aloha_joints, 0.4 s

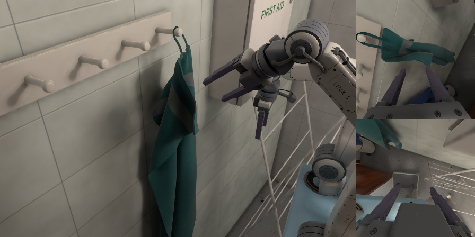R joints 0 -13 114 0 79 0, 534 -185 1293, 0 0 -100, 0 -100 0, 80. L joints 0 -16 66 9 82 104, 605 145 1607, 73 -16 -67, -68 -26 -68, 54. Torso joints 831. Camera 392 774 1966, 38 -74 -56, -89 -45 0
[-0.001, -0.273, 1.158, 0.165, 1.432, 1.821, 0.68, 0.000, -0.226, 1.996, 0.000, 1.371, 0.000, 1.00, 0.831]

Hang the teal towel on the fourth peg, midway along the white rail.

[-0.050, -0.281, 1.196, 0.220, 1.114, 2.416, 0.68, 0.000, -0.226, 1.996, 0.000, 1.371, 0.000, 1.00, 0.831]
